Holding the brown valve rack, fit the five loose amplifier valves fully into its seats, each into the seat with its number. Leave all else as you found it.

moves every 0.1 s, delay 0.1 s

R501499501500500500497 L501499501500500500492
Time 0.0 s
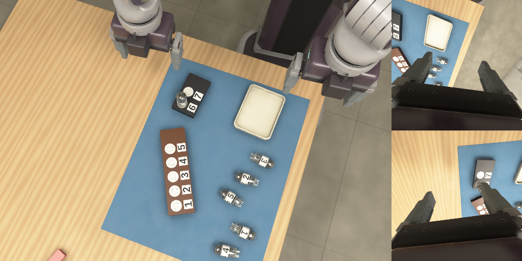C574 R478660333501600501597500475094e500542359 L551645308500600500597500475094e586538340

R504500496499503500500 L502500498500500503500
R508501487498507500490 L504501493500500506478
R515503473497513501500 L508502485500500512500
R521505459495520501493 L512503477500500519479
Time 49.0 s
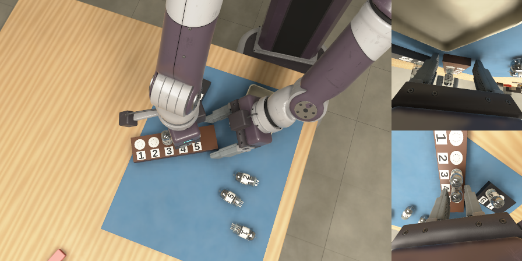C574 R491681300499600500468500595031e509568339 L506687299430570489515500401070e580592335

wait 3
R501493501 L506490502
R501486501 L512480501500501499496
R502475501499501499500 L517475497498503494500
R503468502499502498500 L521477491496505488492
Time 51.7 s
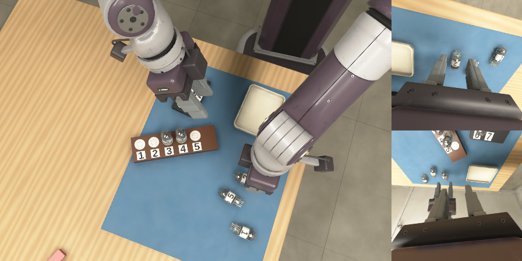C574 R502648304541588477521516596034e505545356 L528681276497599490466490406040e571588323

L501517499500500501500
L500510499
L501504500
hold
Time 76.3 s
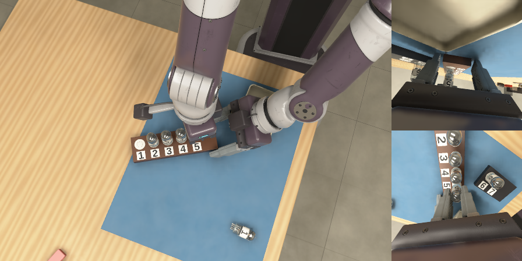C574 R498677301500600500471500596020e512560337 L506687299430571490514500401065e579592334

hold
L501499501500500500460
L501499501500500500460
L501499502500500500460
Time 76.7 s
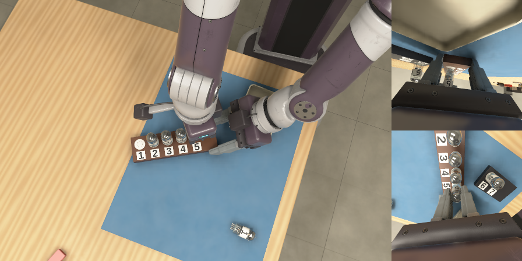C574 R498677301500600500471500596020e512560337 L506687299430571490514500401053e579592335

L501499501500500500490
L501499501500500500490
L501499501500500500490
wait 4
R501500501
R501502501
R501504501
R501505501
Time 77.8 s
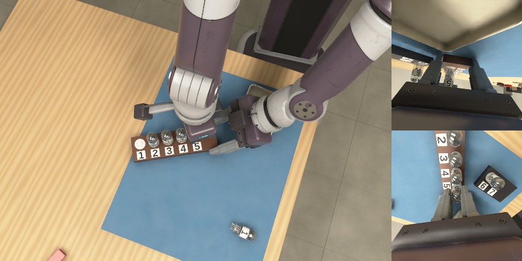C574 R498678301500600500471500596020e512561336 L506687299430571489515500401054e579592335

R501505501
R501505501
R500507501500500500500
R500508501
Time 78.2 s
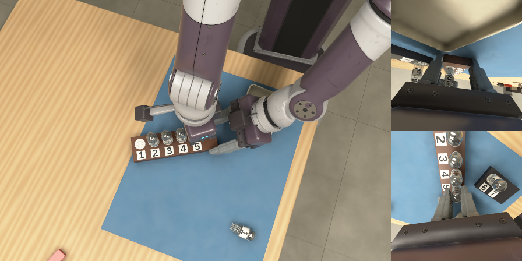C574 R498680301500600500470500595020e512563336 L506687299430571489515500401054e579592335

R500508500
R501505501
R501505501
hold
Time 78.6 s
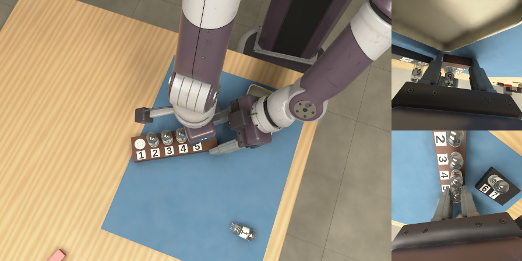C574 R498681301500600500470500595020e511564335 L506687299430571489515500401054e579593334

hold
R501503501
R501501501500500500511 L501499501500500500516
R501500501
hold
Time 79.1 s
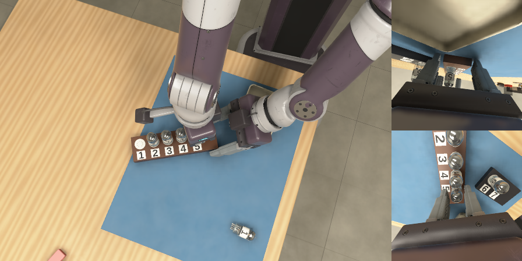C574 R498681301500600501470499595031e511564335 L506687299430571489515500401070e579592335

hold
hold
hold
R501491501 L505491501
R501482501 L510481501501499500497
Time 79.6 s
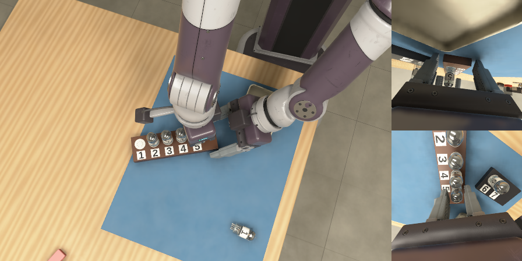C574 R498681301500600500470500595031e512563336 L506687299430571489515500401070e580591335

R502469501499500499500 L514474498505493499500
R503457502497500496503 L516472492511486498497
R504447504494500489500 L513478484517477498500
R506442505491500482504 L508487479521469497495
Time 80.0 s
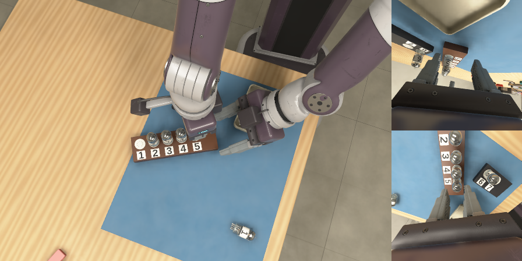C574 R499666302505600497470504595035e511549343 L512676296433573487530510405064e582578333

R507439506489500478500 L506492476522465497500
R507439506488499478500 L506491475521464498496
R507451504490499482500 L507490475519463499500
R506466503494499487500 L508490476517464499495
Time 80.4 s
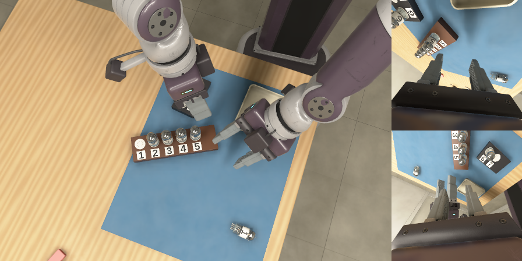C574 R501641304533592480475528593035e508536357 L514672286445581480572535440055e577571327

R504482501497499493500 L506492480514470500500
R502494500499500497500 L504493484509476501500
L503493486507479501500
L502493488507480501495
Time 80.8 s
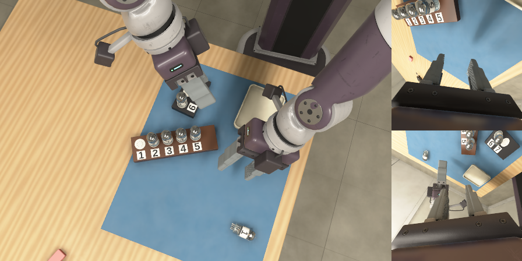C574 R502635304541588477478534591035e507535359 L516670277455585474589542482050e575568324

R501499502 L503493487507478502500
L504493486507476502500
L505493485508474502496
L507493481508469503500
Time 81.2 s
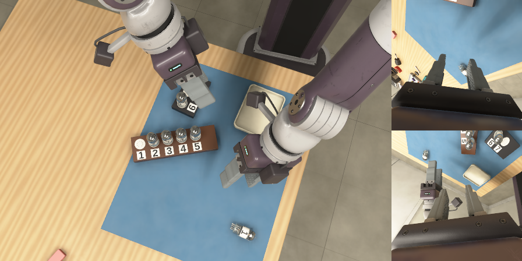C574 R502635304541588477478534591035e507535359 L517667271462588471588544517040e574569324

L507491477508463504495
L507490475507460505500
L507490476506460505500
L506491481504467505500
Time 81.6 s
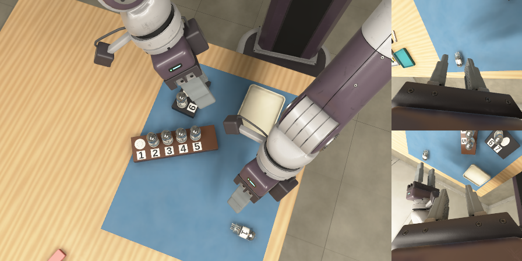C574 R502635304541588477478534591035e507535359 L520664261475590464562544565036e574573323

L505494487502477504500
L503497493501487502500
L502498498
hold
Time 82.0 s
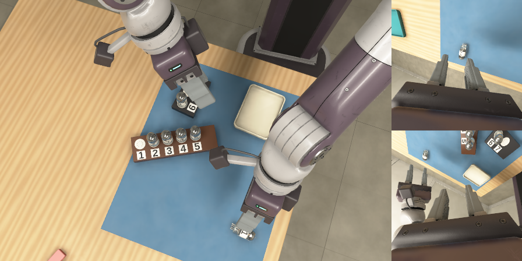C574 R502635304541588477478534591035e507535359 L521662256482590461538543582036e574576322

hold
hold
R501502501 L501503501
R501510501e499512499 L501510501e500512500
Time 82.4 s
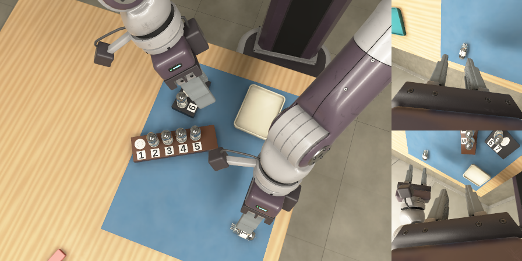C574 R502635304541588477478534591035e507536359 L521663256482590461538543582036e573577322

R501519500e499521499 L501518501e500519500
R502523501e499523498 L501523501e500523500
R501519501e499519498 L501519500e500521500
R501517501e499518499 L502516501e500518500
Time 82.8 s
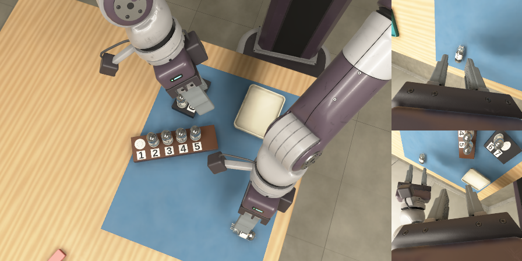C574 R502644304541588477478534591035e506544359 L521672256482590461538543582036e573585322

R502513501e500516500 L502513501e500516500
R502507501e501513502 L501508501e501513501
hold
R501499501
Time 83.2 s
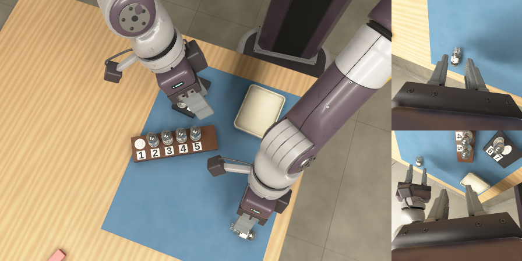C574 R502648304541588477478534591035e507549359 L521676256482590461538543582036e573590322

hold
hold
L501504500
L500508498499500501495
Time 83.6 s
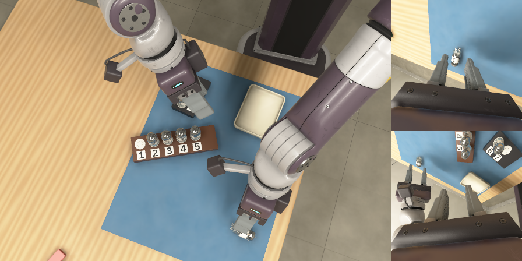C574 R502648304541588477478534591035e507549359 L521677256482590461538543582036e573591322

L498515495499501501500
L497519492
L497519492
L498515493
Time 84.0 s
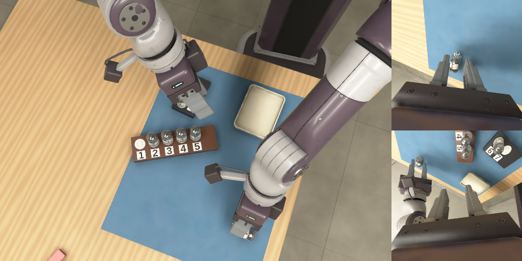C574 R502648304541588477478534591035e507549359 L519684252481590460539544581031e573602321

L499509496
L501503499500500500497
hold
hold
